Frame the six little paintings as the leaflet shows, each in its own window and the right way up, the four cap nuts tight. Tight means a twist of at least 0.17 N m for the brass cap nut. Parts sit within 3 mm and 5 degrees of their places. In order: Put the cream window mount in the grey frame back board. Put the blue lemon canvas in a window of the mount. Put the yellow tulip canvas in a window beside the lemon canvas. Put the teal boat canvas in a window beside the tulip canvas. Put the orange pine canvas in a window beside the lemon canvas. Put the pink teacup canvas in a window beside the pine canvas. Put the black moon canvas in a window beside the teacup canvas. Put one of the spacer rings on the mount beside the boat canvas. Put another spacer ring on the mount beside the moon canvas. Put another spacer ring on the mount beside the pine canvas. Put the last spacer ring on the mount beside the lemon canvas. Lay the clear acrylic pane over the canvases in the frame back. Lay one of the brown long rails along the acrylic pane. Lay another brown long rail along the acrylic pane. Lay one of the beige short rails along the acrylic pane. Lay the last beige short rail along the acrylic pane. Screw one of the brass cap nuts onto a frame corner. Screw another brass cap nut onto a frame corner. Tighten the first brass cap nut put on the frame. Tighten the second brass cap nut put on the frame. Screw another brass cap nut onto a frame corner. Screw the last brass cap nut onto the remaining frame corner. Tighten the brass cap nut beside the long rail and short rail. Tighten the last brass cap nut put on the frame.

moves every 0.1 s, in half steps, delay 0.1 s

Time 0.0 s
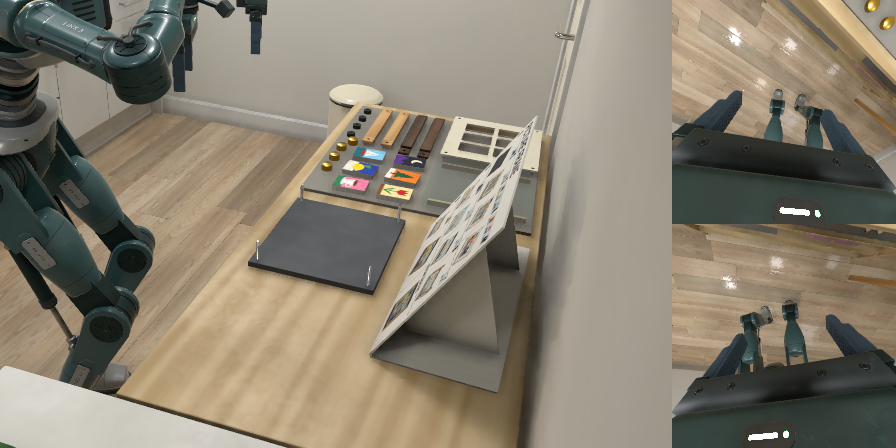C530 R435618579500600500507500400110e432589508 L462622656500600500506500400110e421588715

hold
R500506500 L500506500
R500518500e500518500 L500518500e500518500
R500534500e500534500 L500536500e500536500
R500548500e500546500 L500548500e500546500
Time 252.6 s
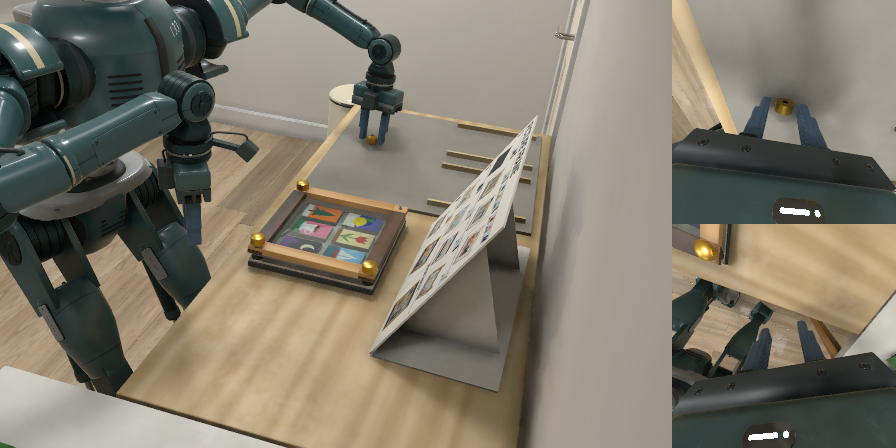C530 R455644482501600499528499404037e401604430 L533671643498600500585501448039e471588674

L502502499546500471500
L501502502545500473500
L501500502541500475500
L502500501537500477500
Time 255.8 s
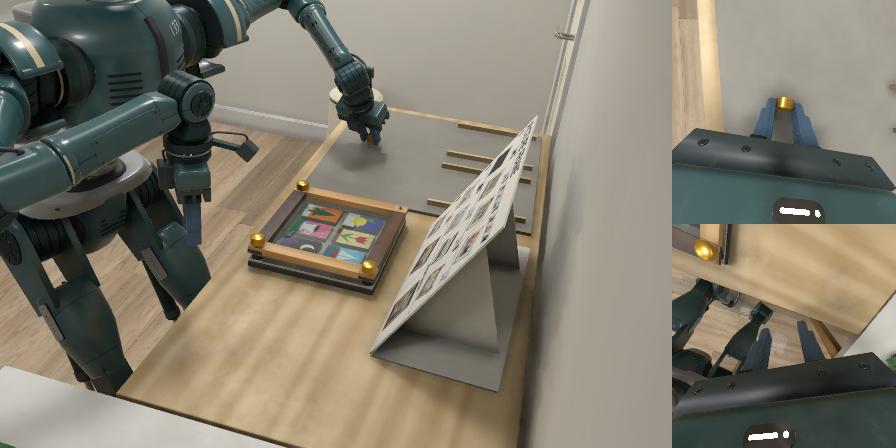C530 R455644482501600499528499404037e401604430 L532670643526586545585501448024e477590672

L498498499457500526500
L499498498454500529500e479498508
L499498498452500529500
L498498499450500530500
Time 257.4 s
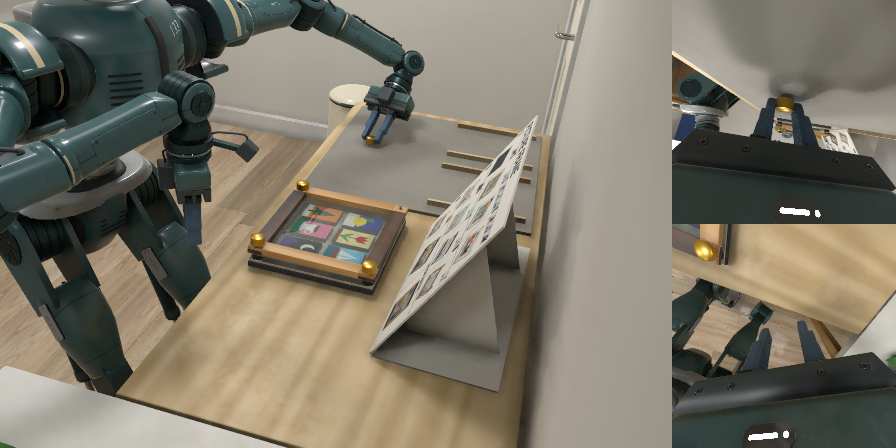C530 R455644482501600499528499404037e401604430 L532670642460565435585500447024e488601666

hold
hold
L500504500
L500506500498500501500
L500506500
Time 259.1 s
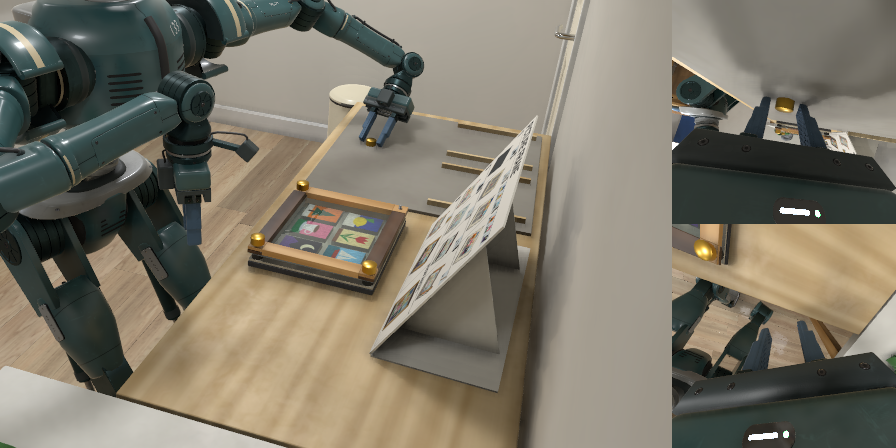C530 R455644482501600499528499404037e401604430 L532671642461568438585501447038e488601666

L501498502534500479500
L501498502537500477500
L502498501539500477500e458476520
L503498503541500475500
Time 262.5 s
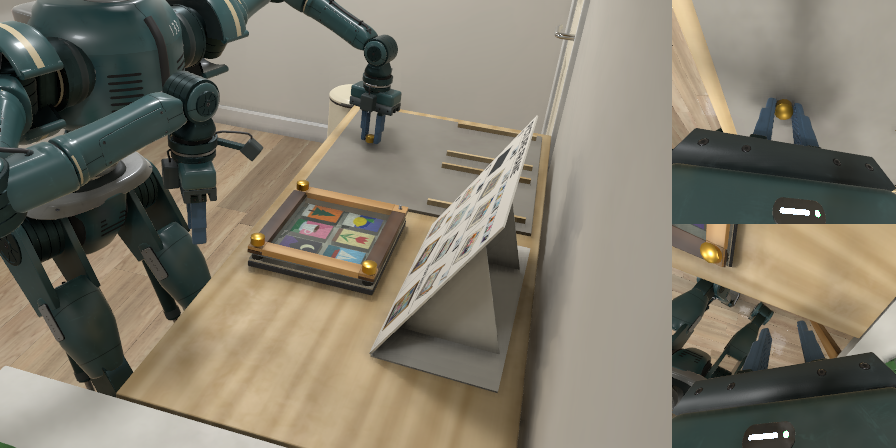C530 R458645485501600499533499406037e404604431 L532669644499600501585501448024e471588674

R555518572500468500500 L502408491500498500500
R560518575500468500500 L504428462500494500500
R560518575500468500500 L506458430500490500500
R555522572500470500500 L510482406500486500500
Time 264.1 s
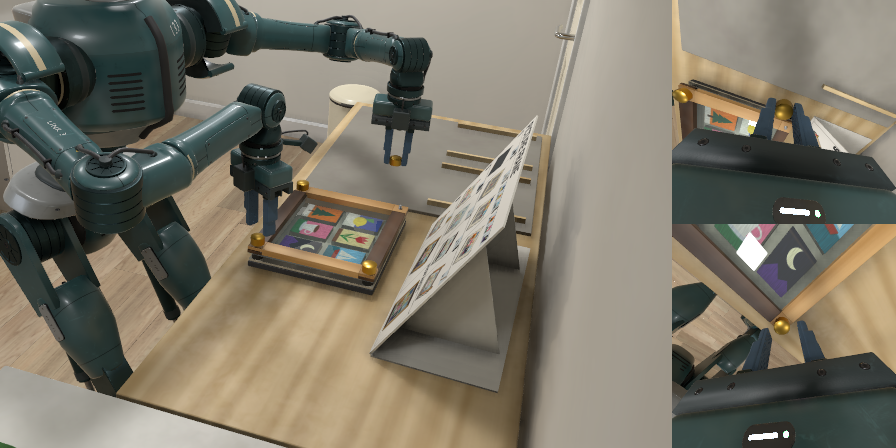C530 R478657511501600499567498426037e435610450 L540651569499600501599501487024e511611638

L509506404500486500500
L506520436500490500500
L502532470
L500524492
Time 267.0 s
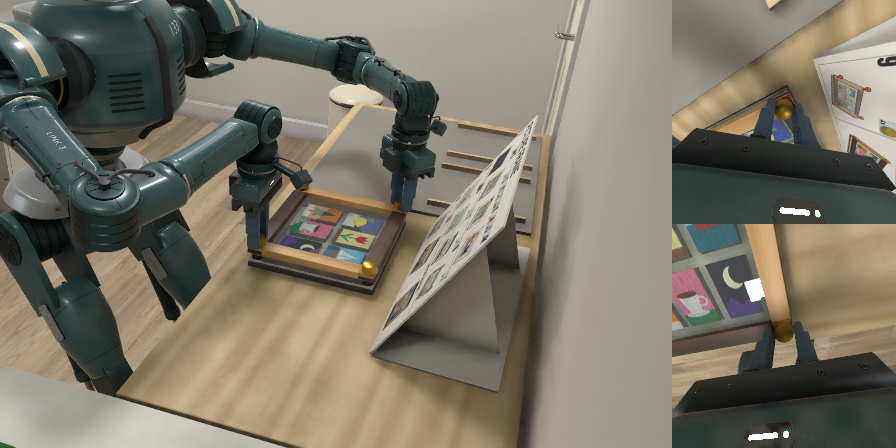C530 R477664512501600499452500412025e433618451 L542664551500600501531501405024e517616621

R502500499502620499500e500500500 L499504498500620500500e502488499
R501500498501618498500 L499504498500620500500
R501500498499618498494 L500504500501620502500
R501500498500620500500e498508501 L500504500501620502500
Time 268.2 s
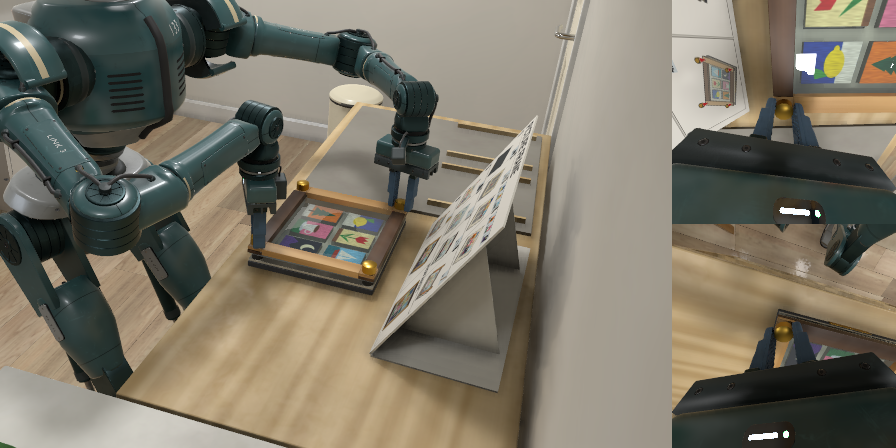C530 R477664511501600499491501600024e433620451 L542664551500600501421499561024e517613621

R498500501500620500500 L502504501500618500500
R498500501502618499500 L502504499500618500500
R498500501502618499500e498504501 L502504499500620500500
R500500500502618499500e501486498 L504504499500620500500
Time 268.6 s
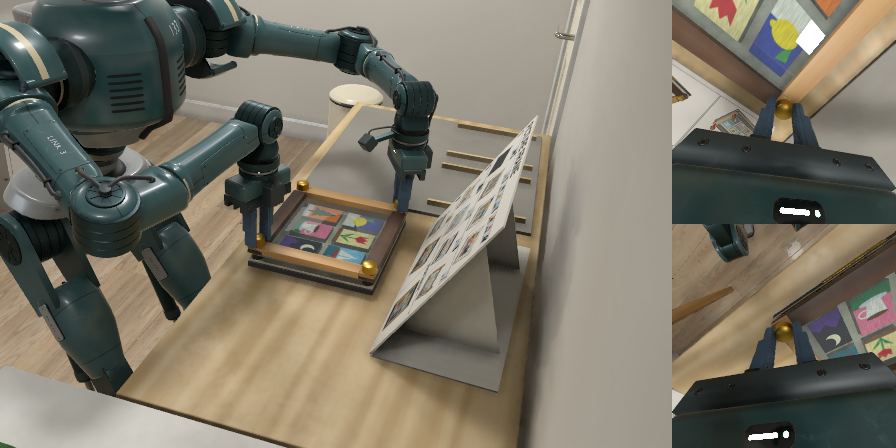C530 R477664511501600499571500570024e433620451 L542665551500600501496499600024e518611621

R500500500502618499500 L504504499500620500500
R500500500502620499500 L504504499500620500500
R500500500502604499514 L504504499500604500514
R500500500500522500507 L504504499500522500507e501494502
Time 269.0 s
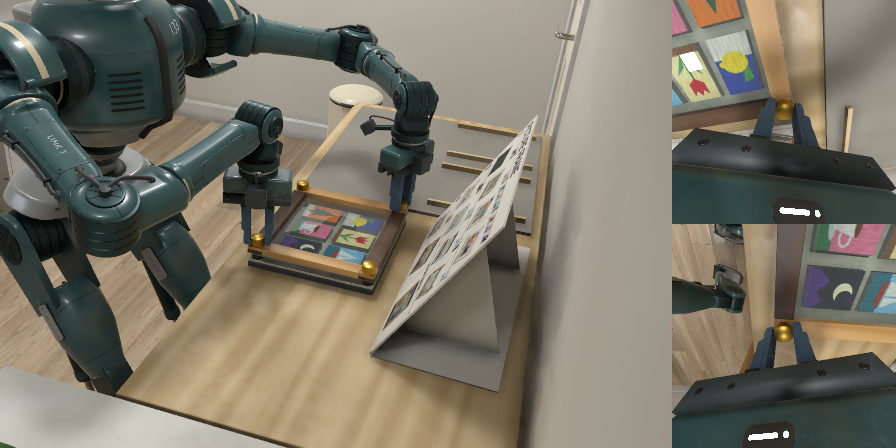C530 R477664511501600499600499491024e433620451 L542665551499600501574500567024e518610621

R500498500500430500500 L499500498500432500500
R501498502500386500500 L500496500500388500500
R500498500500380500500 L500500500500380500500
R500500500498380501500 L500500500500380500500
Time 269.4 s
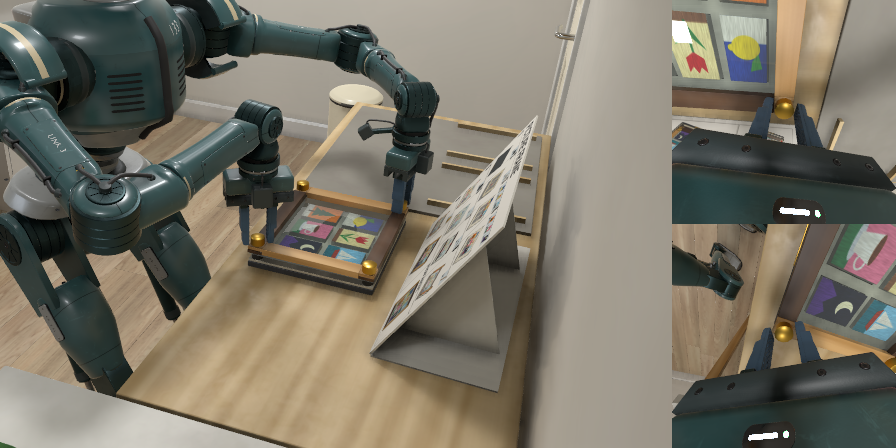C530 R477664511501600499593499538031e433619451 L542665551499600501535500594031e518610621

R500500500498378501500 L500500500500378500500e500500500
R501500502500378500500 L500500500502378499500
R500500500500382500500 L500500500502380499500
R500500500498380501500 L498500499500380500500
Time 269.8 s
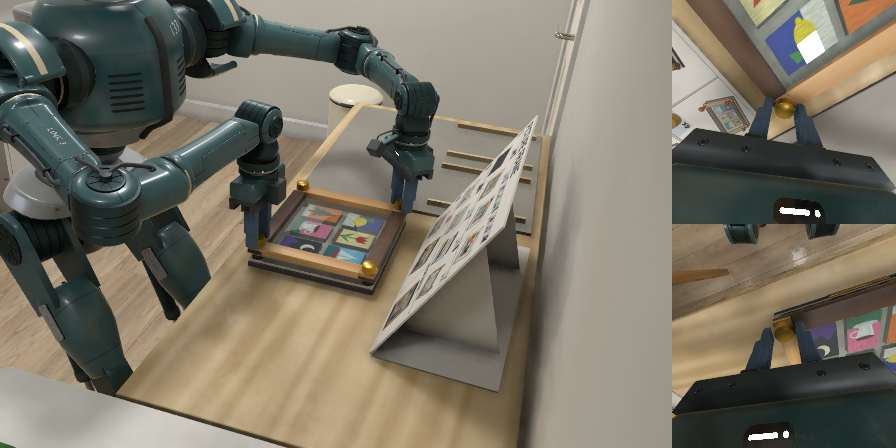C530 R477664511501600499528500596031e434615450 L542665551499600501449499586031e518611621

R500500500498378501500 L500500500500380500500
R501500502500380500500 L500500500500380500500e500500500
R500500500501380502500 L500500500500380500500
R500500500498380501500 L500500500500380500500
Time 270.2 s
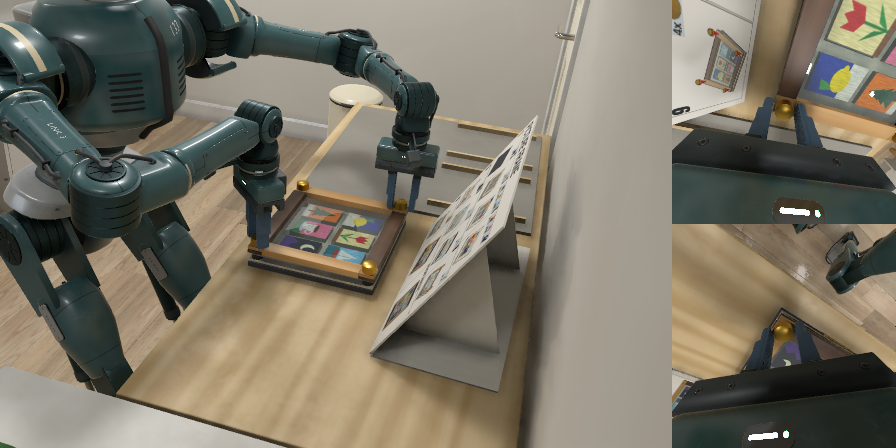C530 R477664511501600499443501582031e434612449 L542665551499600500401499513031e517612621

R501500502498380501500 L501502502500378500500
R500500500498380501500 L500500500500380500500
R500500500500380500500 L500500500500380500500
R500500500500380500500 L500500500500380500500e500500500
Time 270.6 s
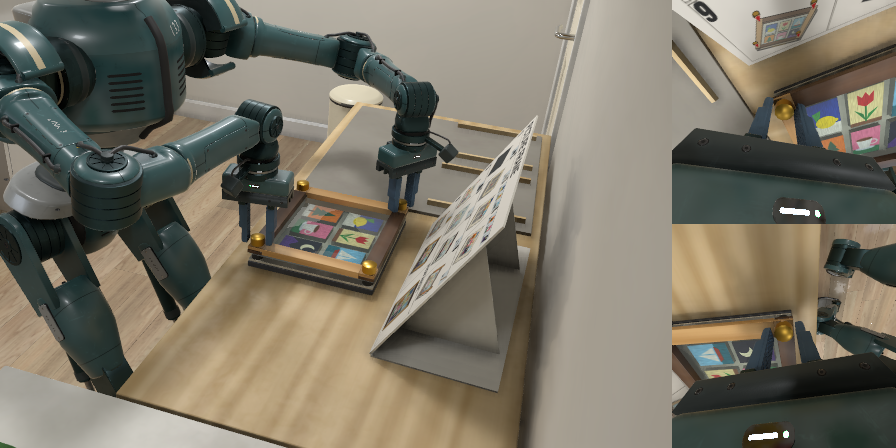C530 R477664511501600499400501507031e434609449 L542665551500600500427500431031e517614621

R500500500498378501500 L500500500500380500500
R500500500498380501500 L500498500500380500500
R500500500499380502500 L500500500501380502500
R500500500499378502500 L500500500500378500500
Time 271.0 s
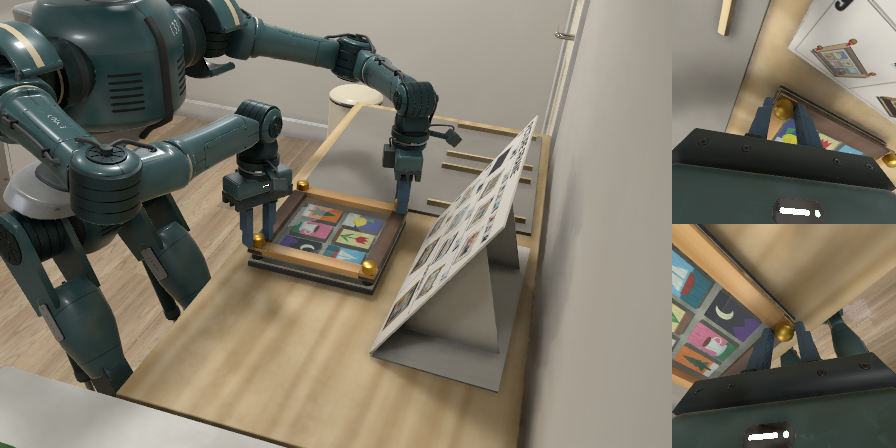C530 R477664511501600499432500426031e435607449 L542665551500600500509501400031e517615621

R500500500500380500500 L500502500500380500500e499506498
R500500500500380500500 L500500500500380500500
R500500500498380501500 L500500500500380500500
R501500502498380501500 L500500500500380500500
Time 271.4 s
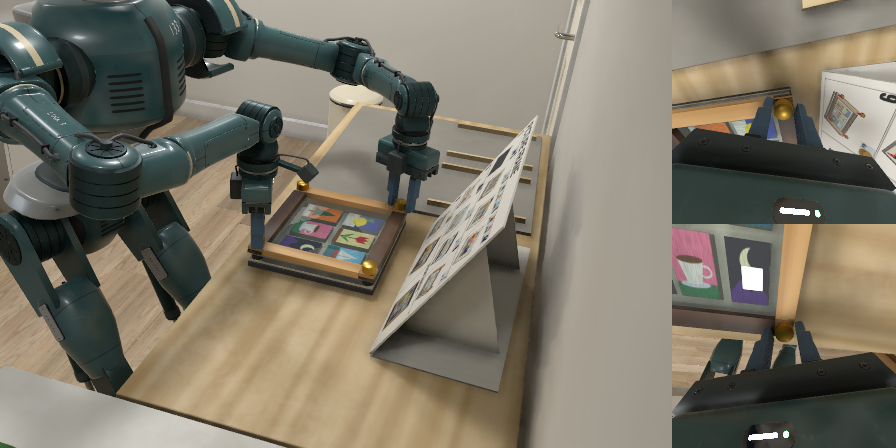C530 R477664511501600499526499404031e435605449 L542665551500600501589501454031e516618620

R501498502498396501488 L500500500500396500489e499504498
R500500500500478500500 L500500500500478500500
R499500498502568499500 L500500500500568500500
R498502501502612499500 L502500499500612500500
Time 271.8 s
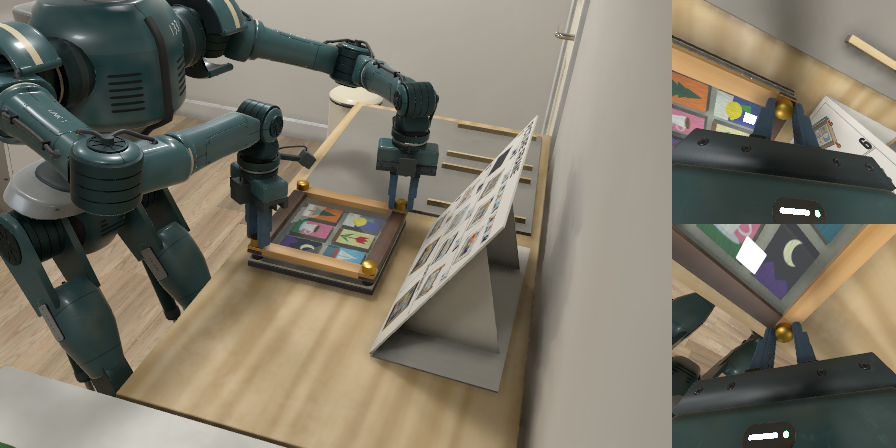C530 R477664511501600499553499415024e435604449 L542665551499600501598501482024e516618620

R498502501500620500500 L502500499500620500500
R498502501502622501494 L502500499500622500494e502486501
R499502502502622499500 L502500499500624500500
R499502502502620499500 L502500499500622500500
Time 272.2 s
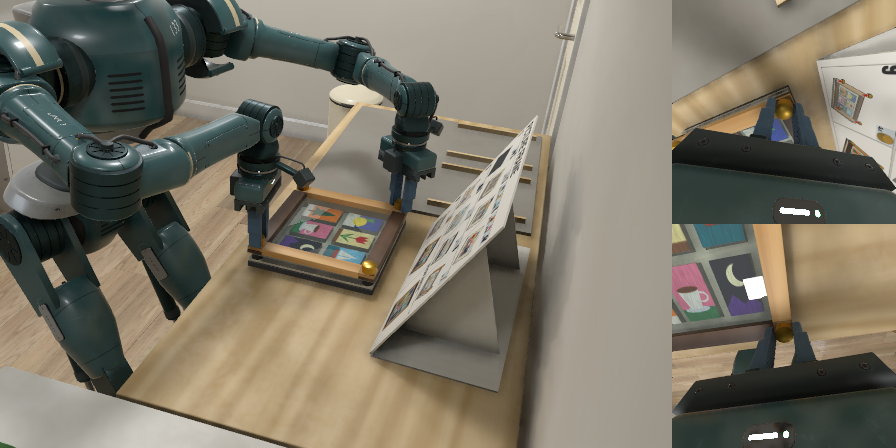C530 R477664511501600499467499405024e435605449 L542665551499600501548501412024e517616620

R499502502502620499500 L502500499498620501500
R499502502504620499500 L502500499498620501500
R499502502504620499500 L502500499500622500500e502488501
R501502502502620499500 L502500499500622500500
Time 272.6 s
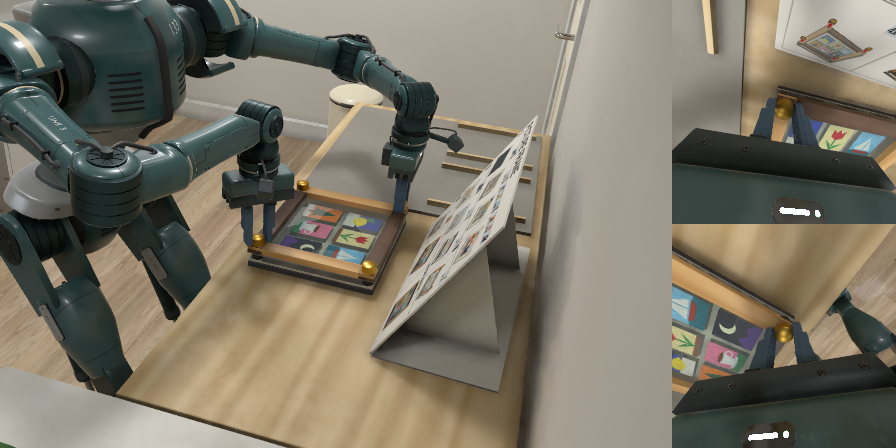C530 R477664511501600499406500466024e435608449 L542665551499600501462501408024e517615621

R501502502502622499500e501506502 L502500499498622501500
R501502504501622498500 L502500499498622501500
R501502504501620498500 L501500498498620501500
R502502501501620498500 L501500498500620500500
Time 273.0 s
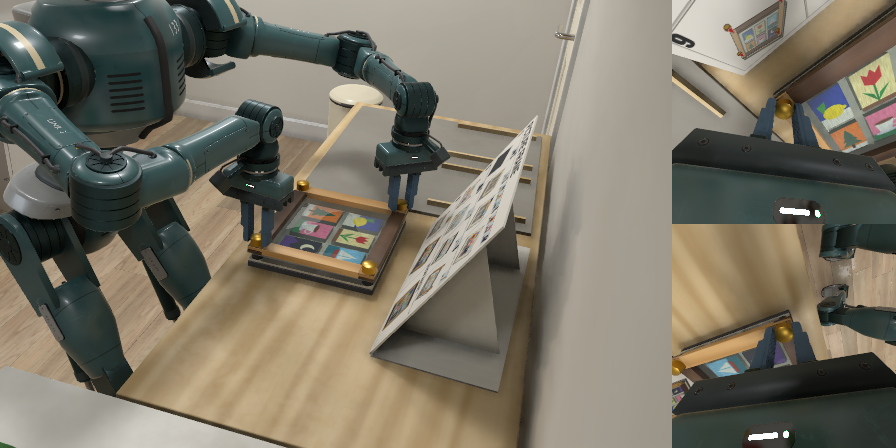C530 R477664511500600499415501553024e434609449 L542665551500600501404500473024e517613621

R502502501501620498500 L501500498500620500500e502490499
R502502501501622498500 L501500498499620502500
R502502501501622498500 L502500499499620502500
R502502501501622498500 L502500499500622500500
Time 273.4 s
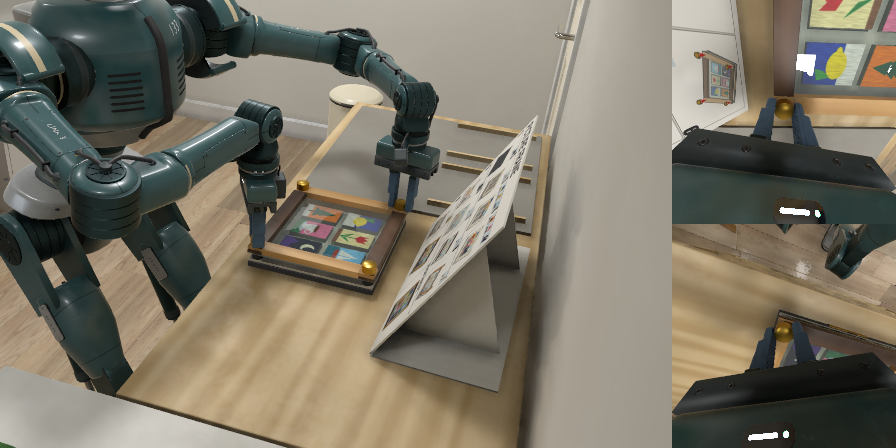C530 R477664511500600499488501599024e434612449 L542665551499600501418499558024e517612621

R504502499501622498500 L502500499500622500500
R504502499502620499500 L502500499500620500500e502490499
R503502497502620499500 L500500500500620500500
R503502497499620498500 L500500500500620500500
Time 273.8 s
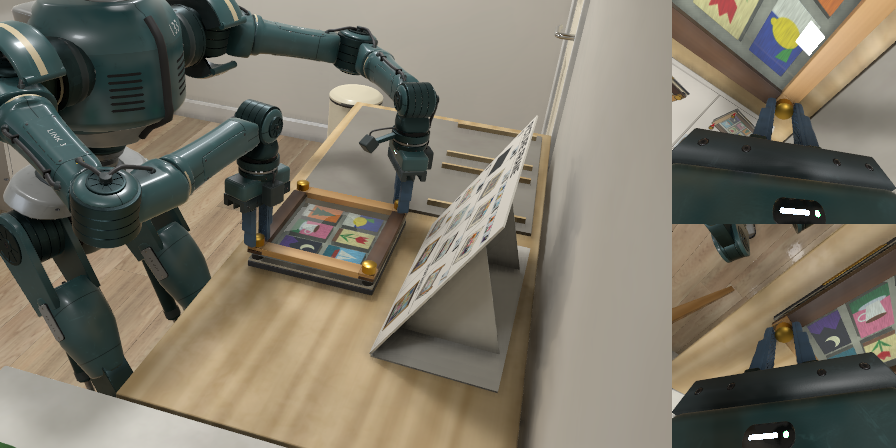C530 R477664512500600499570500572024e434616450 L542665551499600501495499600024e518611621

R501502498499622498500 L500500500500620500500
R501502498499622498500 L500500500498620501500
R501502496499614498500 L500500500498614501500e502490499
R501502496500572500500 L500500500500572500500
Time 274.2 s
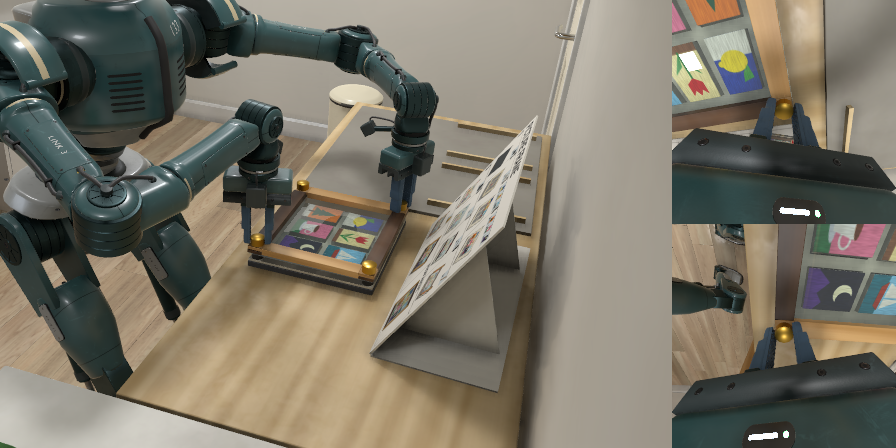C530 R477664512501600499600499491024e433620451 L542665551500600501574500567024e518610621

R501502496500526500500
hold
hold
R499502496500450500515 L500500500500450500515
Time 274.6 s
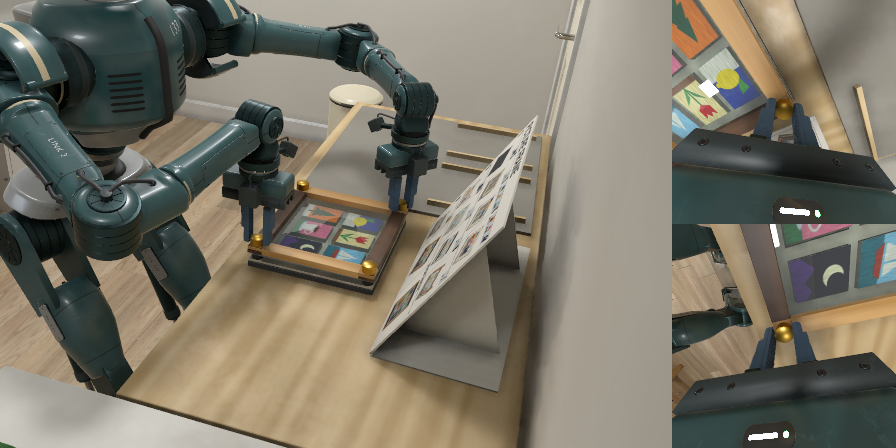C530 R477664512501600499595499470024e433622452 L542665551500600501587500550024e518609621

R499502496498400501507 L500500500500400500507
R500500500498380501500 L500502500500382500500
R501500502500380500500 L500500500500380500500
R500500500500380500500 L500500500500380500500e500500500
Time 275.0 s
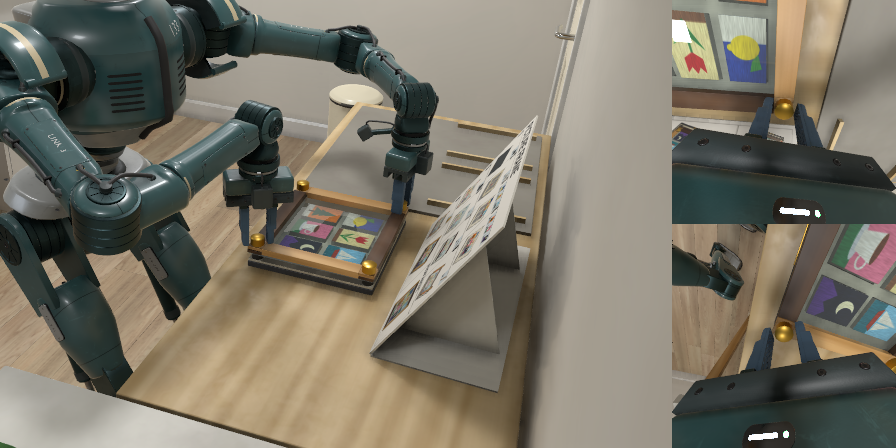C530 R477664512501600499588500548031e433618451 L542665551500600501524499597031e518611621

R502500499500380500500 L499500498500380500500
R500498500498380501500 L500500500500380500500
R500500500498380501500 L500500500500380500500
R500500500500378500500 L500500500500380500500
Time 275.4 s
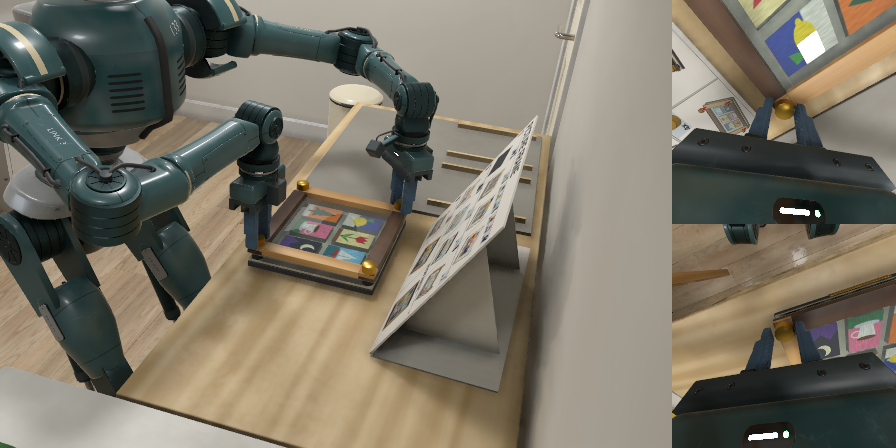C530 R477664511501600499528501596031e434615450 L542665551499600501448499586031e518611621

R500500500500380500500 L500500500500380500500e500500500
R501498502500380500500 L500502500500380500500
R500500500498380501500 L500500500500380500500
R500500500498380501500 L500500500500380500500
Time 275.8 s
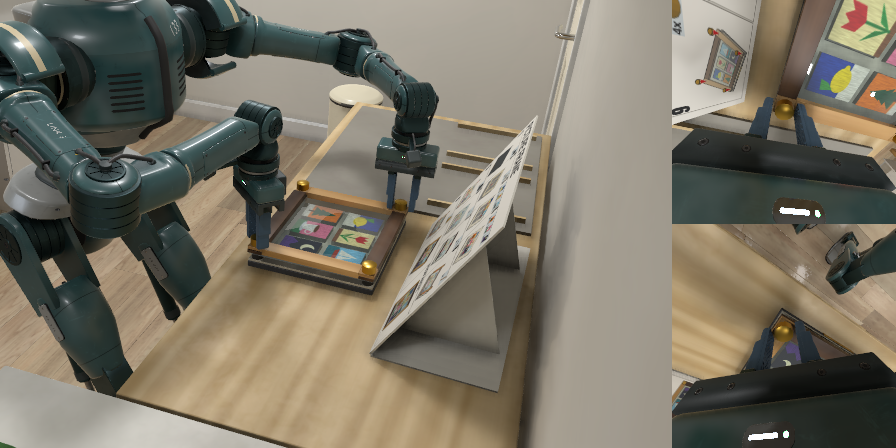C530 R477664511501600499443501582031e434612449 L542665551500600500401500514031e517612621

R500500500498378501500 L500500500500378500500
R501500502498378501500 L500500500500380500500e500500500
R501500502501380502500 L500500500501380502500
R500500500501380502500 L500500500500378500500
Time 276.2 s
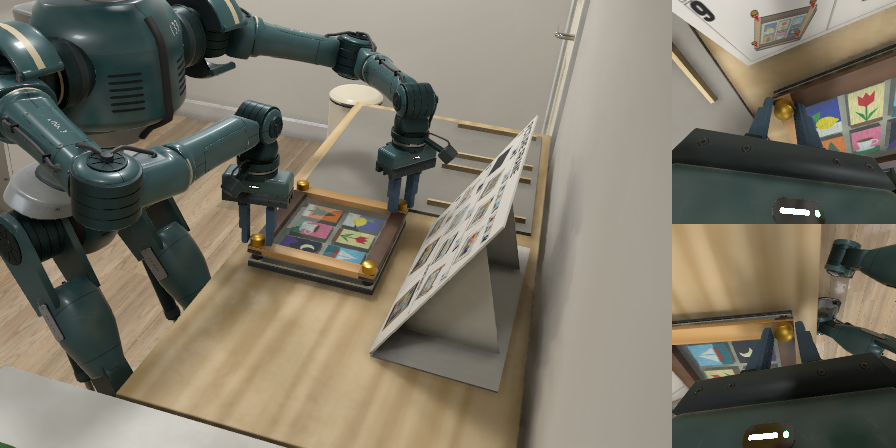C530 R477664511501600499400501506031e434609449 L542665551500600500428500431031e517614621

R499500498498380501500 L500502500500380500500
R500500500498380501500 L500500500500380500500
R501500502500380500500 L500498500500378500500e499504498
R500500500500380500500 L500500500500380500500
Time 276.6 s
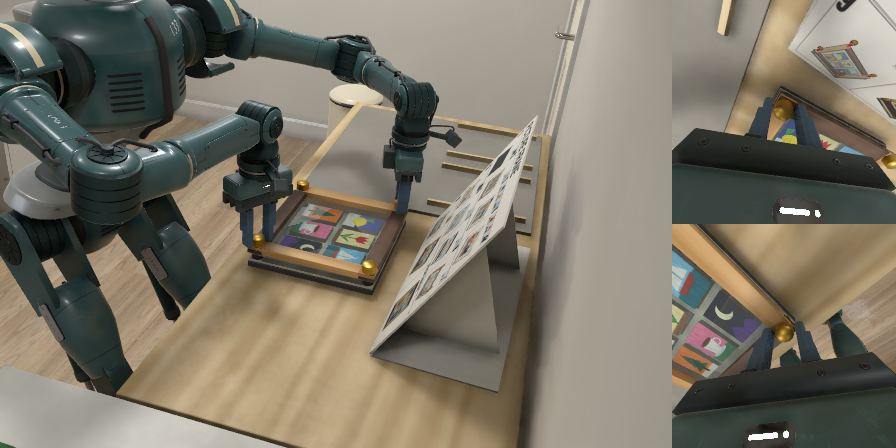C530 R477664511501600499433500426031e435607449 L542665551500600501509501400031e517616621

R500500500498378501500 L500500500500380500500
R500500500498378501500 L500502500500380500500
R500500500498380501500 L500500500500380500500e499504498
R500500500498380501500 L500500500500380500500
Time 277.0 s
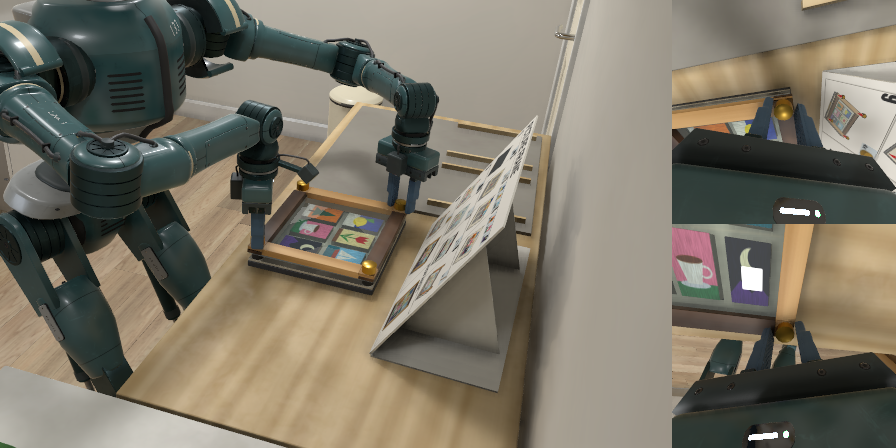C530 R477664511501600499516499401031e435605449 L542665551500600501583501444031e516617620

R500500500498396501488 L500500500500394500489
R500500500500480500500 L500500500500478500500
R500500500502568499500 L500500500500568500500
R500500500502612499500 L502500499500612500500
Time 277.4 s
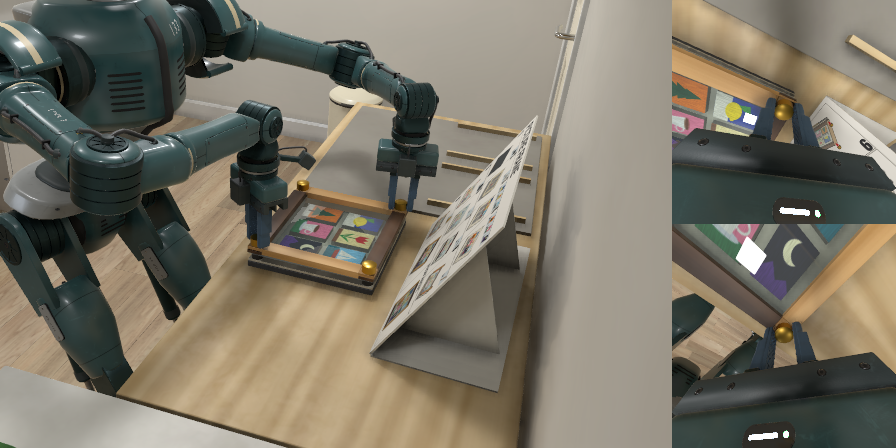C530 R477664511501600499553498415024e435604449 L542665551499600501598501482024e516618620

R498500501502620499500 L502500499500622500500e503486503
R498500501502620499494 L502500499500622500494
R499500502502620501500 L500500500500622500500
R499500502502620501500 L500500500500620500500
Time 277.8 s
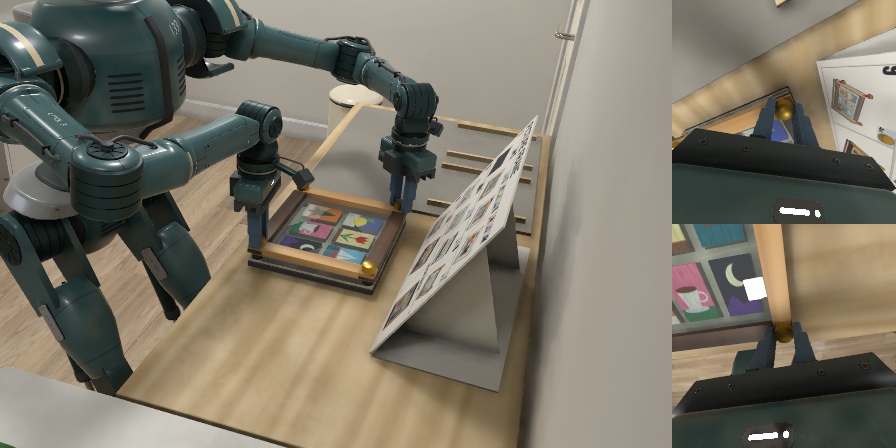C530 R477664511501600498458499409024e435606449 L542665551500600501538501407024e517616621

R499500502502622499500 L500500500498620501500
R499500502501622498500 L500500500498622501500e502488501
R501500502503620497500 L500500500500622500500
R501500502503620497500e498504499 L500500500500622500500
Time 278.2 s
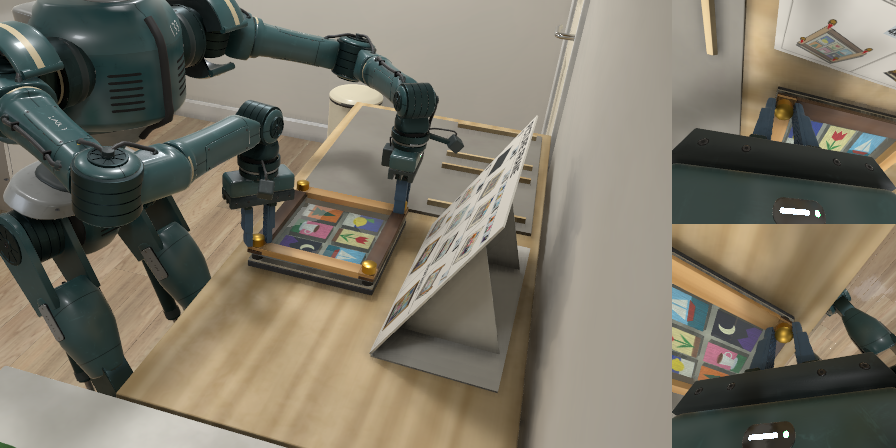C530 R477664511501600498406500466024e435608449 L542665551500600501461500408024e517615621

R501500502501622498500 L500500500500620500500
R501500502501622498500 L500500500500620500500
R501500502501620498500 L500500500500620500500
R502500501501620498500 L500500500500620500500e502490499
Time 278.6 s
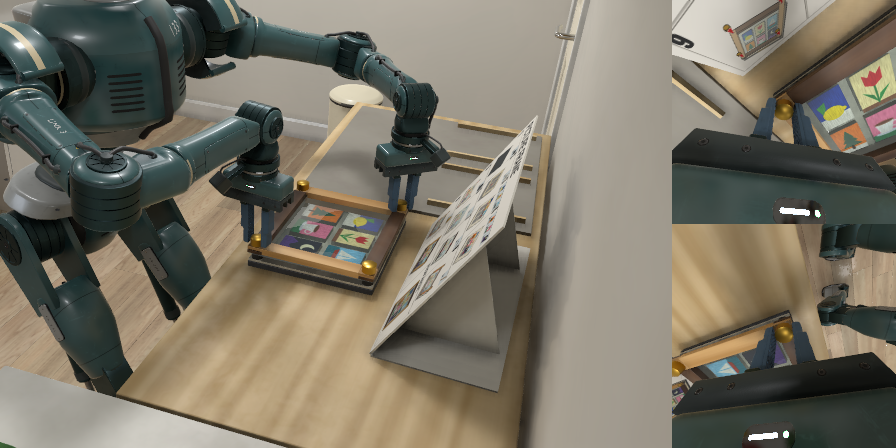C530 R477664511500600499415501553024e434609449 L542665551500600501404500473024e517614621

R502500501501620498500 L500500500500620500500
R502500501501620498500 L502500499501622502500
R502500501501620498500 L502500499501622502500
R502500499501620498500 L502500499500620500500e502490499
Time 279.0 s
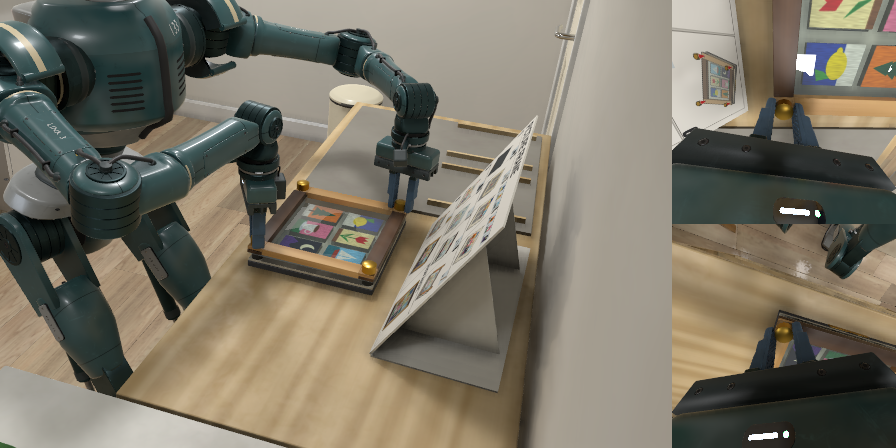C530 R477664511501600499488501599024e434612449 L542665551499600501419499558024e517612621

R502502499502622499500 L500500500500622500500
R502502499502622499500 L500502500500622500500
R501502498502622499500 L500502500500620500500
R501502498499622498500 L500502500500620500500
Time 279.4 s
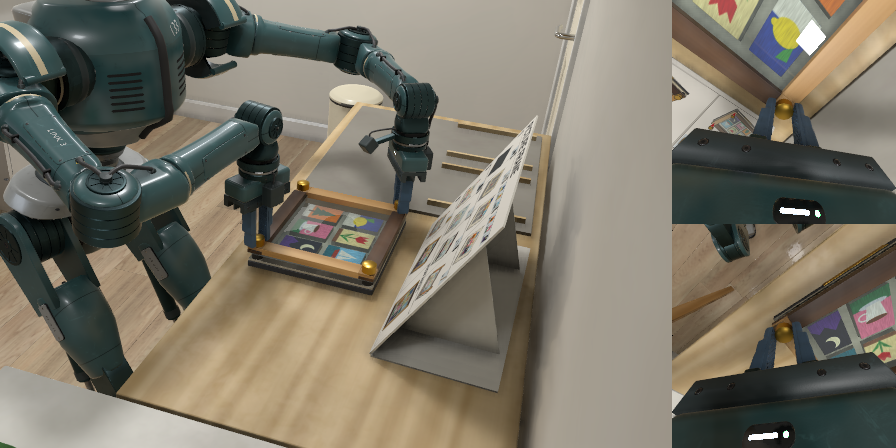C530 R477664512501600499578500563024e433617450 L542665551500600501506499600024e518611621

R501502498499620498500 L500502500501622502500e501492502
R501502496500620500500 L500502500501622502500
R501502496502606499515 L500502500500604500515
R501502496500522500507 L500502500500522500507
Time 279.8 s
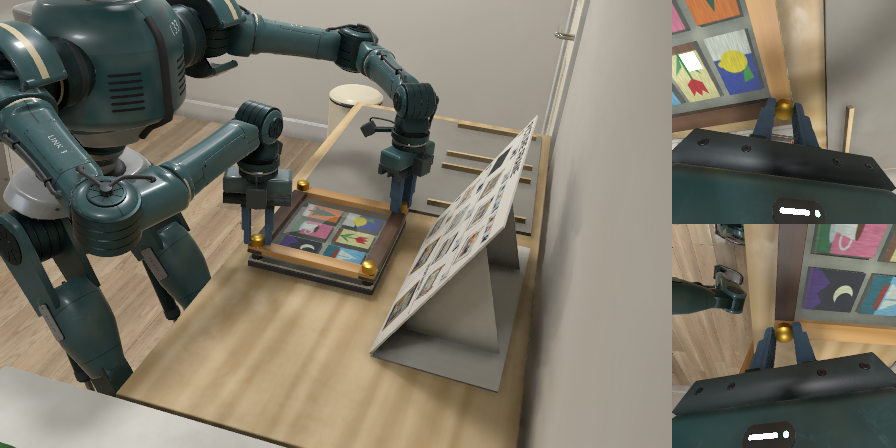C530 R477664512501600499600499492024e433620451 L542665551500600501574500568024e518610621

R501502496498432501500 L500502500500432500500
R501502496498388501500 L499502498500388500500e500500500
R501502498498378501500 L502502499500380500500
R501502498498376501500 L501502498500378500500
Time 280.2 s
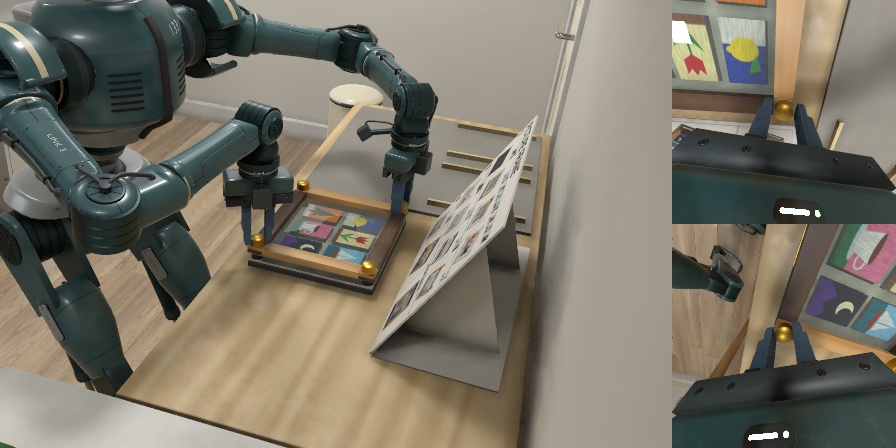C530 R477664512501600499593499537026e433619451 L542665551500600501535499594031e518610621

R500500500498378501500 L499500498500380500500
R498498501498378501500 L500500500500378500500
R500498500500378500500 L496500499500378500500e500500500
R500500500500380500500 L493500496498378501500
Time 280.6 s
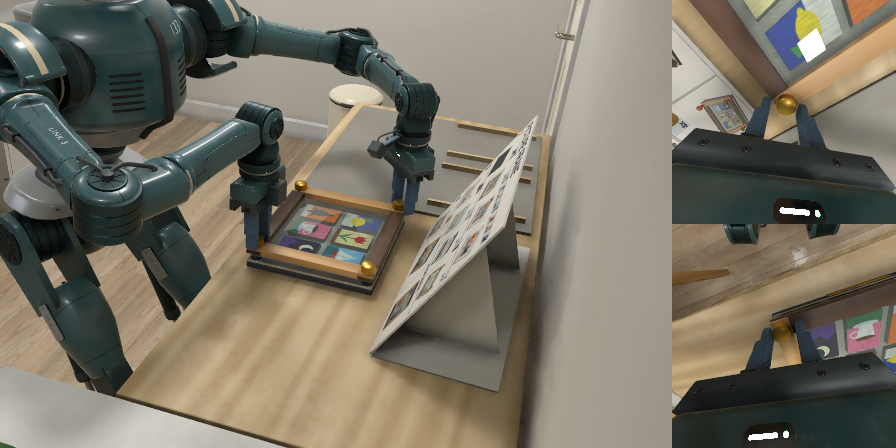C530 R477664511501600498528501596031e434615450 L543666552500600501448499586035e518612621

R501500502500380500500 L491498490498380501500
R501500502500378500500 L494500491499380502500
R500500500500378500500 L497500495498380501500
R500500500500380500500 L497500495498380501500e499504498
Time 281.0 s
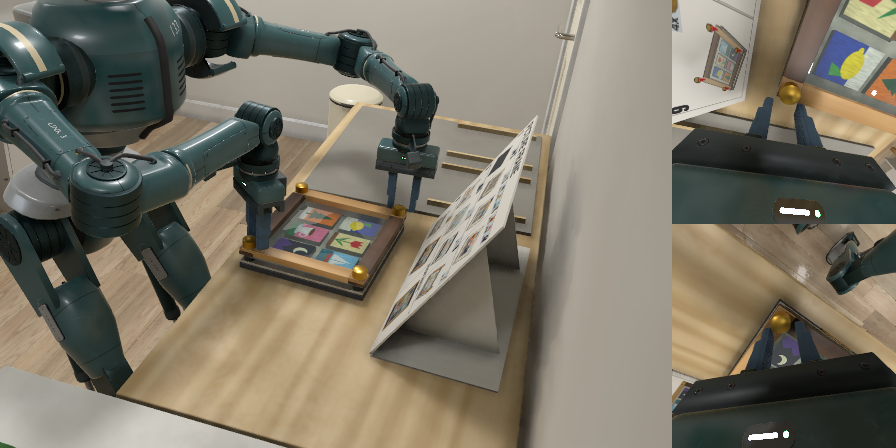C530 R477664511501600499443502582031e434612449 L543666552500600502401500513031e517613621

R500500500498380501500 L498498492498378501500
R499500498498380501500 L500498492498378501500
R499500498499380502500 L501502496500380500500
R500500494498378501500 L500502500500378500500e499504502
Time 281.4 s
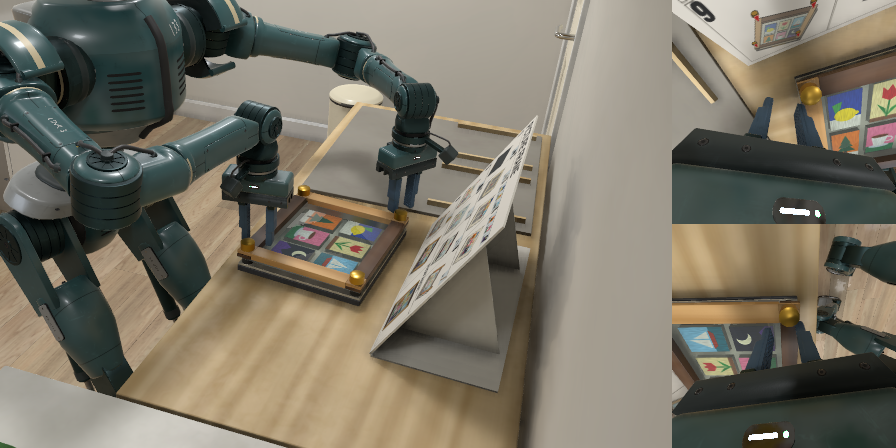C530 R477664512501600500400501507031e434609449 L542665551499600501428500431031e517614621

R501500496498380501500 L500502500499380498500
R503502495498380501500 L504502499500380500500
R505502495498380501500 L502502499500380500500
R503500497498378501500 L500502500500378500500
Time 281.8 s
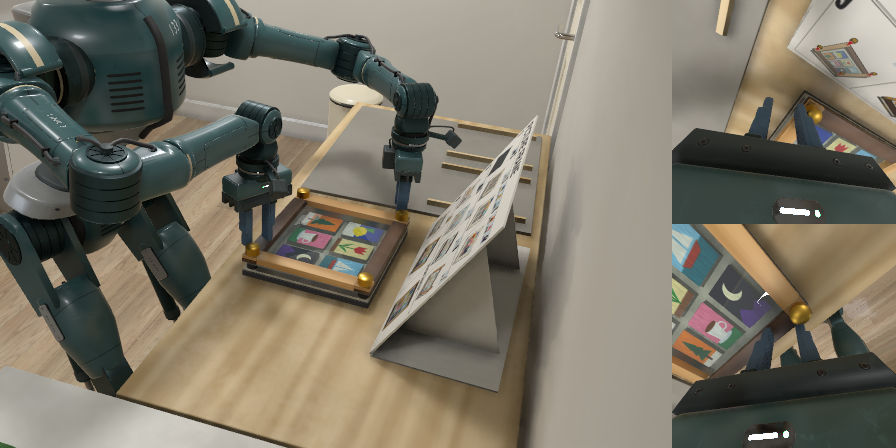C530 R477664512501600500433500426031e435607449 L542665551499600500509500400031e517615621

R504500499498380499500 L499502498500380500500e499504498
R504500499500378500500 L502502499500378500500
R504500499500380500500 L502502501502380499500
R500500500498380501500 L500500500500380500500
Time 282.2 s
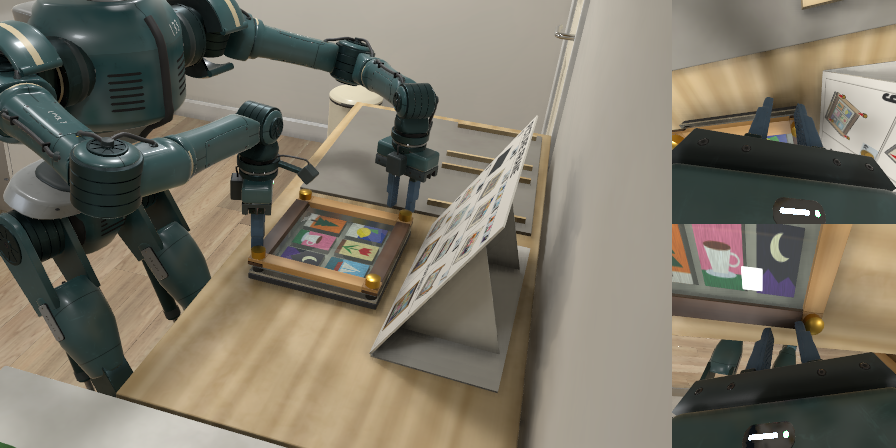C530 R477664511501600500515499401031e435605449 L542666551500600501583501445031e516617621

R500500500498386501500 L500498500500386500500e499504498
R501500498498428501500 L500500500500428500500
R500500500500474500500 L502500499500474500500
L500500500
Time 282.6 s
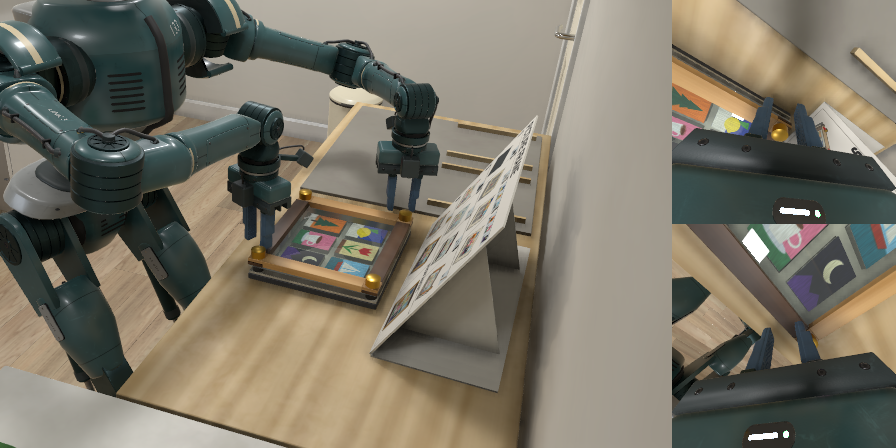C530 R477664511501600499572499431031e435603449 L542665551500600501600500507031e516618620

hold
R500500500500510500488 L500500500500510500489
R500500500500550500500 L500500500500550500500
R500500500500594500500 L500500500500594500500
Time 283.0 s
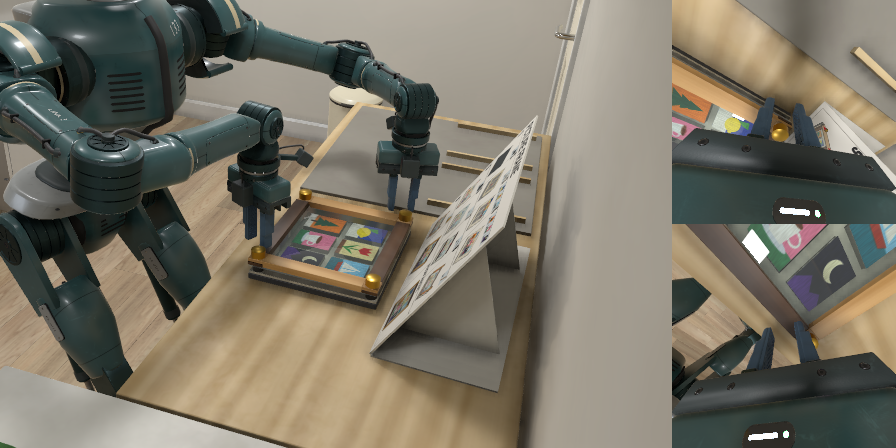C530 R477664511501600499568499426025e435603449 L542665551499600501600501500023e516618620

R500502500502616499500 L500500500500616500500
R500502500502620499500 L500500500500620500500e502490501
R499500498500622500500 L500500500500622500500
R500500500500622500500 L500500500500622500500
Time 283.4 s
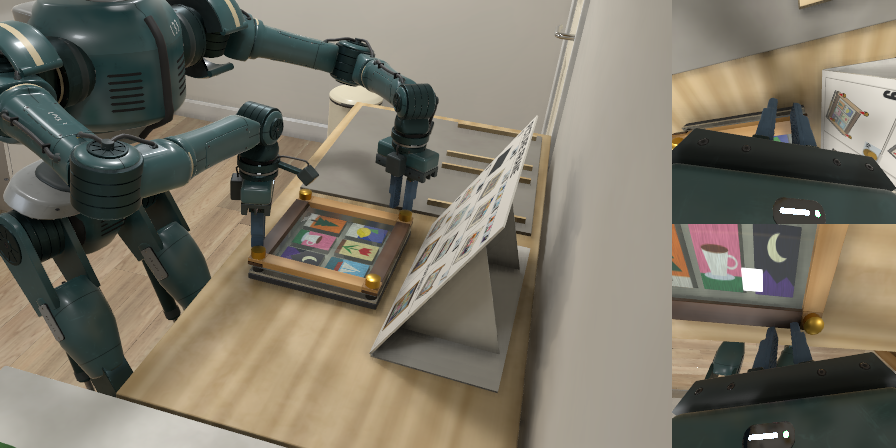C530 R477665511501600499489499401019e435605449 L542665551500600501566501425020e516617620

R500500500502620499500 L500500500501620502500
R500500500502620499500 L500500500501622502500e502488501
R500500500500620500500 L499500498498620501500
R500500500499622498500 L500500500498620501500
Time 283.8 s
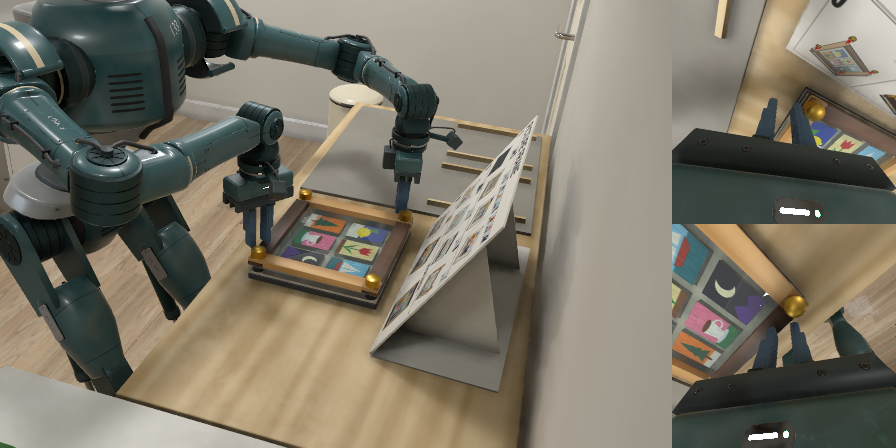C530 R477664511501600499410500456019e435608449 L542666551499600501472500404020e517615621

R500500500501622498500 L500500500500622500500
R499502498502620499500 L500500500500622500500e502490499
R500502500502620499500 L500500500500620500500
R500500500500620500500e500502500 L501500502500620500500
